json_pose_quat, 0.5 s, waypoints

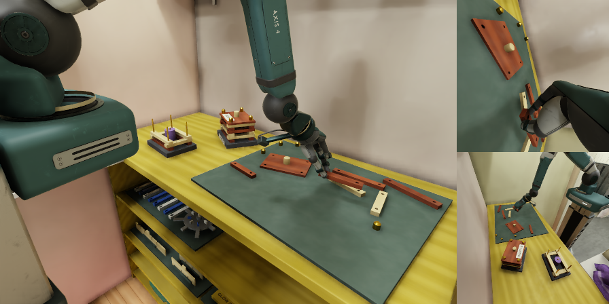R 540 -289 81, 4 -50 -87, 100 6 1, 8, tips 15 30 125, 16 60 126, 6 45 63. Base. Camera -106 -461 424, 72 55 -42, 60 -80 -1
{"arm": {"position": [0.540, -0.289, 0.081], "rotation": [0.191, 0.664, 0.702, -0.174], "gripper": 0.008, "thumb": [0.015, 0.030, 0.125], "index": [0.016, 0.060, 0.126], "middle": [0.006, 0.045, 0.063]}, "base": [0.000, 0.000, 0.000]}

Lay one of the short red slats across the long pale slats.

{"arm": {"position": [0.531, -0.117, 0.135], "rotation": [0.221, 0.550, 0.792, -0.143], "gripper": 0.000, "thumb": [0.016, 0.039, 0.122], "index": [0.017, 0.051, 0.123], "middle": [0.006, 0.045, 0.062]}}
